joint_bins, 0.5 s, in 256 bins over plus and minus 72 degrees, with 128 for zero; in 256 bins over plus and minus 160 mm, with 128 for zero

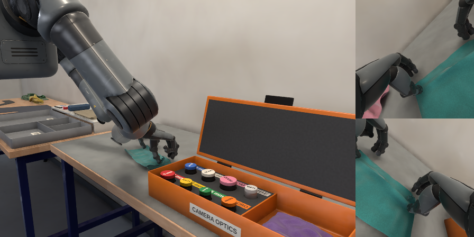R joints 19 40 -69 100 -18 -64 93, 501 -108 27, 17 -2 -99, 98 -12 17, 37, tips 17 20 124, 26 74 124, 6 74 125, -13 40 67. L joints 63 44 -113 88 -13 -35 121, 568 71 25, 17 -6 -98, -93 32 -18, 37, tips 17 -20 124, 26 -73 124, 6 -73 124, -13 -41 67. Torso joints 821. Camera -159 -885 397, 67 71 -21, 73 -68 0

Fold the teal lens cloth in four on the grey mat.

129 131 128 135 126 123 128 99 128 128 128 128 128 128 128 128 128 128 128 128 132 133 127 136 125 124 130 98 128 128 128 128 128 128 128 128 128 128 128 128 127
